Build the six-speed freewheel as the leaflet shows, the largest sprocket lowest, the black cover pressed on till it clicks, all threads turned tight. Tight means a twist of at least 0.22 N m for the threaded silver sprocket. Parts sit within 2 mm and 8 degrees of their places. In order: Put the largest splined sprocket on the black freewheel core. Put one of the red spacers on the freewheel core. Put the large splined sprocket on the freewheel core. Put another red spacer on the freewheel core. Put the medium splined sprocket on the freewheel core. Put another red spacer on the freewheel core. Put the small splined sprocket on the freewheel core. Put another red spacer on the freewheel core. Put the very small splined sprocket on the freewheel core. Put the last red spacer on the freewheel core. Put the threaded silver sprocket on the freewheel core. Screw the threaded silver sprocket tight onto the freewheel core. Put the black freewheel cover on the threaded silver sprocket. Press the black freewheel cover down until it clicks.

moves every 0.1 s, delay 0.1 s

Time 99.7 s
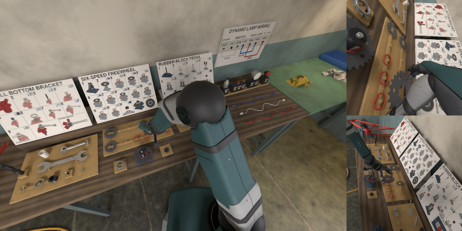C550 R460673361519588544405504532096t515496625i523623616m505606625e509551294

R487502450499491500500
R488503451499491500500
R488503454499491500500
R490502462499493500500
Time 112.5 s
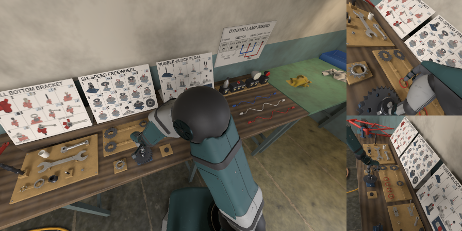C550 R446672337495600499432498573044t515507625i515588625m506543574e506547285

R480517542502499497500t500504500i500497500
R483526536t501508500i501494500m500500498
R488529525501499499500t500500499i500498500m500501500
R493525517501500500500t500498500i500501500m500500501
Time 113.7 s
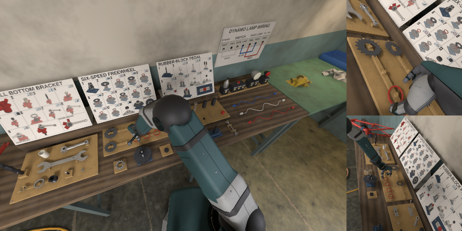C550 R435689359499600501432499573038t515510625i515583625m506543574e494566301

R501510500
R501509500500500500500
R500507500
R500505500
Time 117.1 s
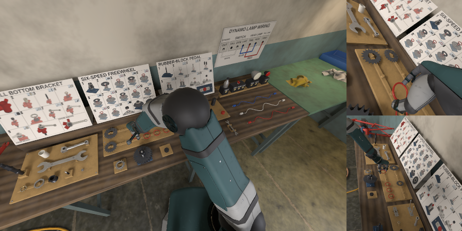C550 R441673348498600501430498572027t515518624i515573625m506545563e503552291

R520502460499497500500
R517503466
R514503473499498500500
R510502479500498499500
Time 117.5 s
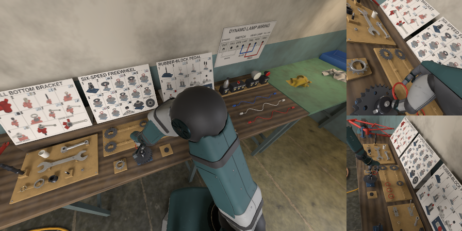C550 R448674335498600501428498570027t515518624i515573625m506546563e506547285

R507502484500498499500
R504501490
hold
R500500499
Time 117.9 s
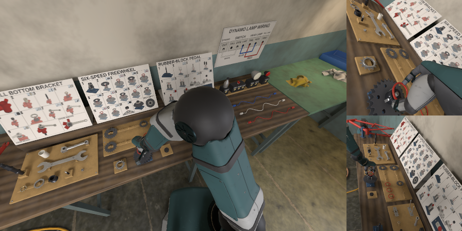C550 R450674329498600501427498568027t515518624i515573625m506546563e507545283

hold
Rt502511498
R500504500
R500510500
R500514500499500500500
R500512500
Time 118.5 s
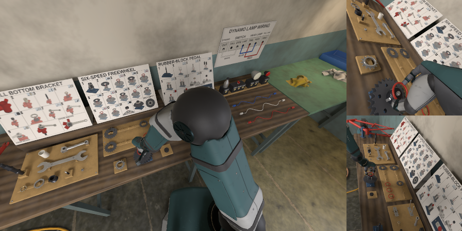C550 R450676329499600501427499568026t516518624i515573625m506546563e506546284

R500509500500500500500
R500505500
R500503500
R500502500
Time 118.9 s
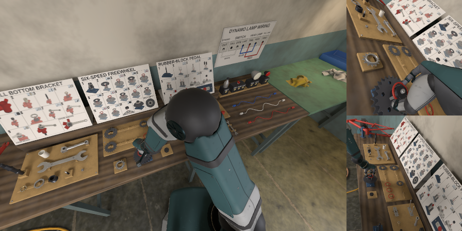C550 R450680329499600500427499568026t516518624i515573625m506546563e503549286

hold
R501501500
R501503500
R500505500
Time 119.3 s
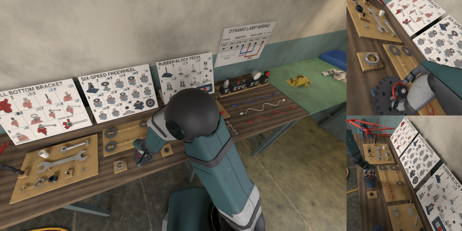C550 R450681329499600500427499568026t516518624i515573625m506546563e503549286

R499505500
R500505500
R500504500t500508499i500494499
hold
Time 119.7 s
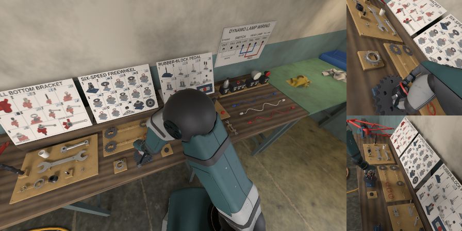C550 R450683329499600500427499568018t516523623i516567624m506546563e502550287

Rt501508499i501494499
Rt502509499i501494499
hold
Rt501504499i500497499
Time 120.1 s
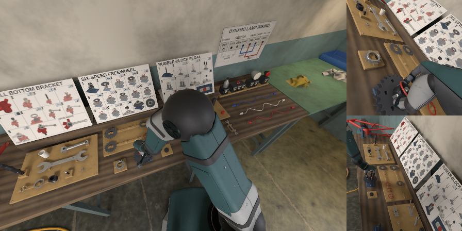C550 R450683329499600500427499568017t515524624i516566624m506546563e502551287

Rt499500500i499500500
Rt500498500i500502500
Rt500496500i500504500
Rt500489500i500513500m500499503
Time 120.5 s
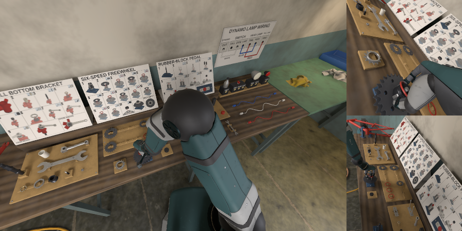C550 R450683329499600500427499568019t515522624i515567624m506546563e502551287

Rt501486500i500514501m500499506
Rt501486500i500511501
Rm500500506
Rt500500501i500502500m500500505
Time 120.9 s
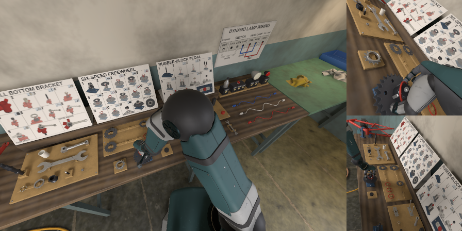C550 R450683329499600500427499568038t515509624i515581625m506544568e502551288

Rt500503501m500499505
Rt500504500i500501500
hold
Rt500503500m500500501
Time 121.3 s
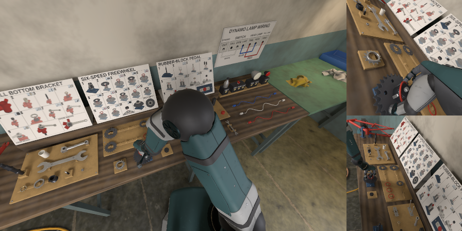C550 R450683329499600500427499568040t516508625i515583625m506544573e502551288

hold
Rt499501500
R500497500
R500490500
R501481499
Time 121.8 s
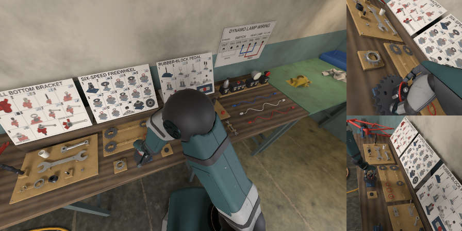C550 R450681329499600500427499568037t515511624i515583625m506544574e503550286

R502475497500499500500t500499500
R505478491
R508488483500498500500
R509497480500497500500
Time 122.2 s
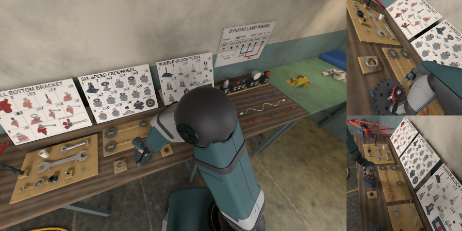C550 R452673327499600501426499567038t515510624i515583625m506544574e508545282

R508500483
R506501489500499500500
R503504493
R501505496500499500500
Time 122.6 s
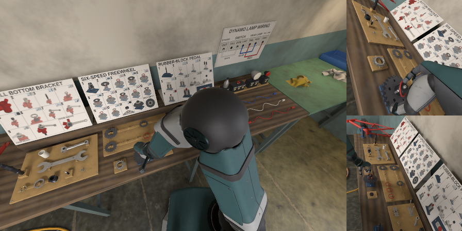C550 R455673320499600501424498565038t515510624i515583625m506544574e510543278

R500504498
R500503499
R500503500
R500503500
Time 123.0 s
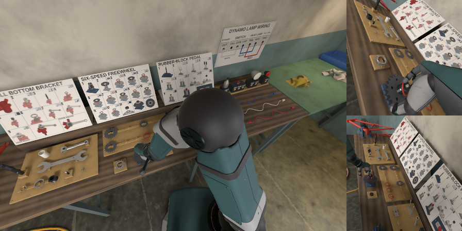C550 R455675320499600501424498565038t515510624i515583625m506544574e509543279

R499503499
R499503498
R498503498500499499500
R499504497i499501500
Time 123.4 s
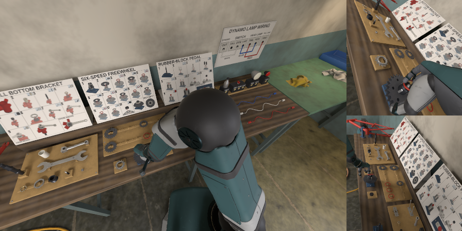C550 R454676319498600501424498564038t515510624i515583625m506544574e508544279

R499504498
R500505499500500500500
R500506500
R500505500
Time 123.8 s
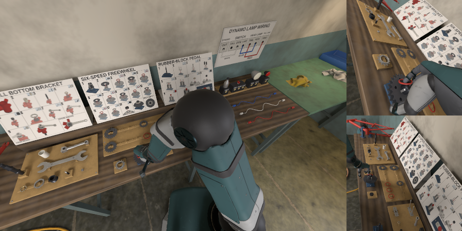C550 R454678318499600501423499564038t515510624i515584625m506544574e506545280

R500502499
R499498499
R499493498
R499490497500499500500
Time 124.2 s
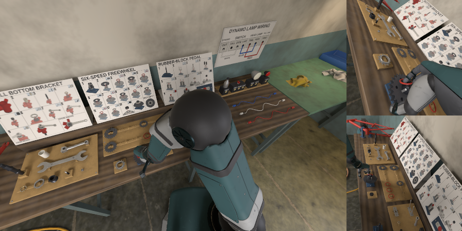C550 R454678318499600501423499564038t515510624i515584625m506544574e506545281

R499488497
R499491498
hold
R500499500
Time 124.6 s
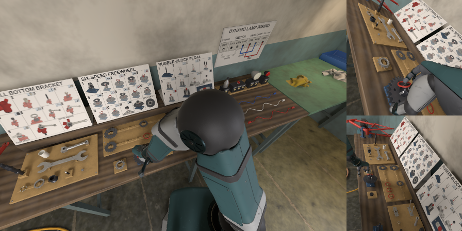C550 R453674317499600501422499563038t515510624i515584625m506544574e509543278

hold
hold
R495499506495504498500
R490498513491508497500
R489498516489511496500
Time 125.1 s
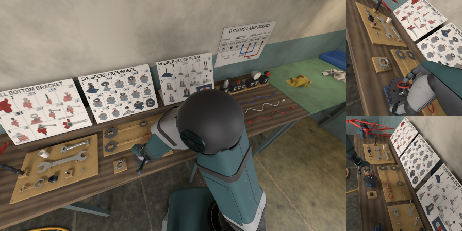C550 R452674319501600496425503566038t515510624i515584625m506544574e508543278

R490498516488513497500
R490498515489514497500
R491499514490514498500
R493502512490515499500
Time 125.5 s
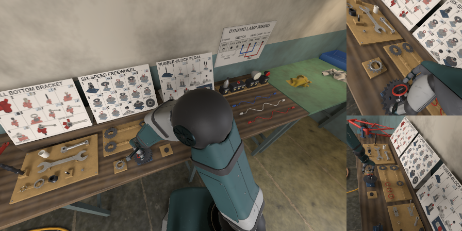C550 R447673324503598479439518577038t515510624i515584625m506544574e506545281

R495505510491514499500
R497510507495509500500
R499514504
R501513502
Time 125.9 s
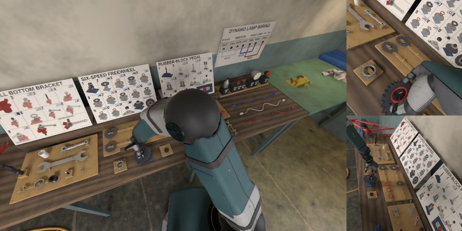C550 R445677327500595469453527584038t515510624i515584625m506544574e503549285

R501509501500500500500
R501505500
hold
hold
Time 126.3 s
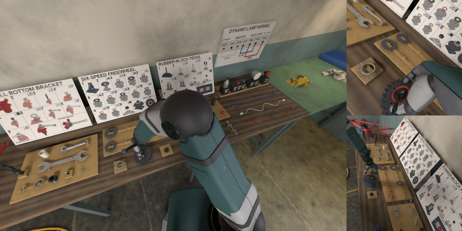C550 R446680328500595469453527584038t515510624i515584625m506544574e501551287

hold
R502502501
R503503501
R502503500
hold
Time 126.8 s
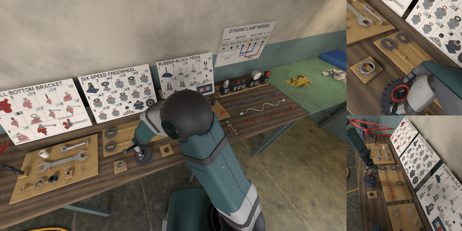C550 R446681328500595469453527584038t515510624i515584625m506544574e501551288

R500500500
Ri501499500
hold
hold
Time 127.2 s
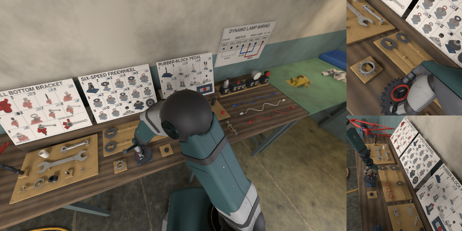C550 R446681328500595469453527584038t515510624i515583625m506544574e501551288

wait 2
Rt500505500i500495500
hold
Ri500495500
Rt500504500i500495500
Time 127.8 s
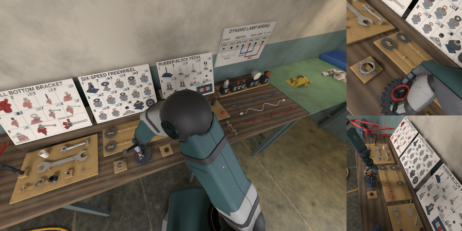C550 R446681328500595469453527584033t515513624i515580625m506544574e501551288

Rt500504500i500495500
Ri500495500
Rt500504500i500495500
Rt500502500i500498500
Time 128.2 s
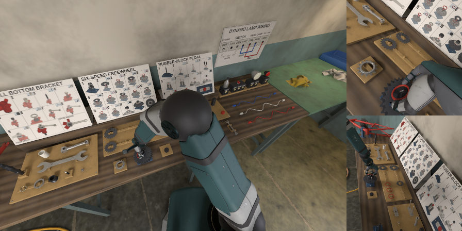C550 R446681328500595469453527584027t515517624i515574626m506543574e501551288

Rt501506499i501494499m500500498
Rt501509499i501492499m500500497
Rm500500497
Rt500510499i500491499m500500497
Ri500490498m500500497
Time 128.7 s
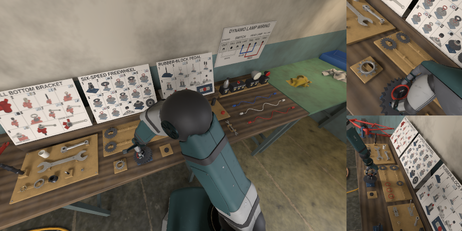C550 R446681328500595469453527584026t515518624i516574626m506544572e501551288

Rm500500497
Rt501508499i501491498m500500497
R499499500i500496500m500500497
R497496499t500503500i500498500m500500497
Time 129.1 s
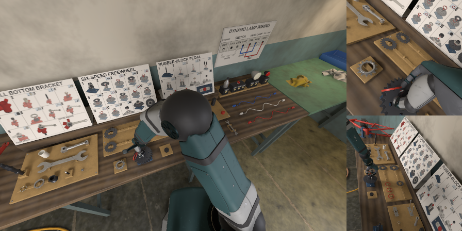C550 R446681328500595469453527584014t515525624i516565624m506544568e501551288

R496494499500500501500t499501501i499500501m500500507
Rt500502501i500499501
Rt500503501
Rt500504500i500497500
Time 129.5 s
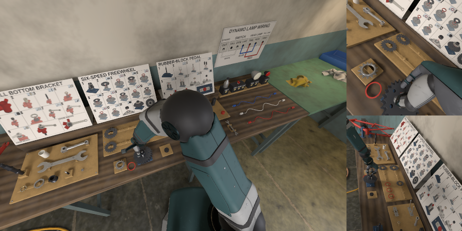C550 R445679328499595469453527584012t515527624i515565625m506543571e501551287

Rt500505500i500496500
Rt500505500i500496500
Rt500504500i500496500
Rt500504500i501495500
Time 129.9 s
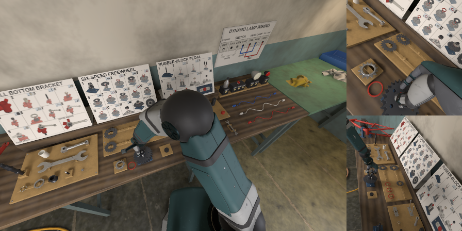C550 R445679328499595469453527584005t515532624i516561625m506544574e501551287

Rt500505500i501495500
Ri501495500
Rt499505500i500495500
Rt500499500i499500500
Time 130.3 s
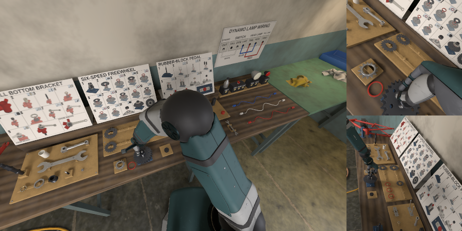C550 R445679328499595469453527584000t516538625i517555626m506544574e501551287

R500497496502495499500t500483500i499517500
R499493490504488499500t500476500i499524500
R499491486506485499500
R498492485507484499500
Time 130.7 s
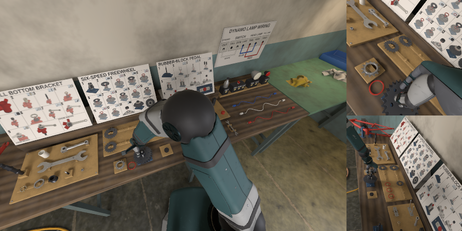C550 R445678326502596472446525581014t515526625i516567626m506544574e502550285

R496494484507483499500
R495497483507483499500
R493501482507483500500i500501500
R492505481507484500500
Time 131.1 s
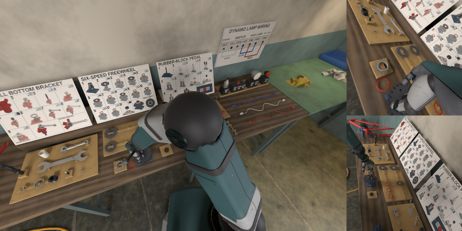C550 R444676320509598484428518567030t515515625i515578626m506544574e503547281

R491513481505488501500
R491523482502492501500
R493527487
R497525494
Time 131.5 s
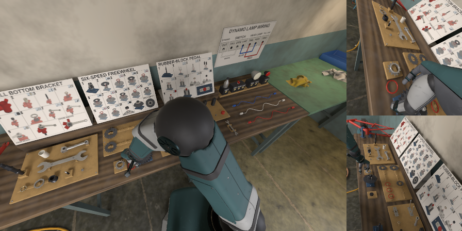C550 R440683312511599494416513553031t515515625i515578626m506544574e496551280

R500519498
R500513499500500500500
R500507500
hold
